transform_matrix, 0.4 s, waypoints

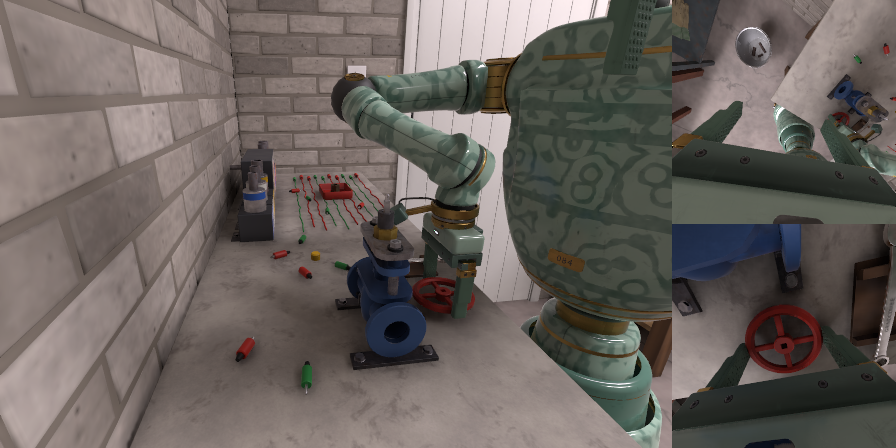R 372 -68 27, 1 -1 -100, -33 -94 1, 99. L 513 231 356, 0 0 -100, 0 -100 0, 110. Base. Camera 771 288 334, -45 -82 -35, -88 48 0
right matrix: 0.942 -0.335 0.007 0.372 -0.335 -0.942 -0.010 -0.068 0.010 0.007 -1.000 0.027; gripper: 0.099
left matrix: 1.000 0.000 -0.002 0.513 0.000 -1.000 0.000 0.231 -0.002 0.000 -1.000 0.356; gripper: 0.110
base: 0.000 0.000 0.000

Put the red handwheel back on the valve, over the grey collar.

right matrix: 0.939 -0.343 0.007 0.387 -0.343 -0.939 -0.009 -0.068 0.010 0.006 -1.000 0.172; gripper: 0.089
left matrix: 1.000 0.001 -0.001 0.513 0.001 -1.000 0.000 0.231 -0.001 0.000 -1.000 0.356
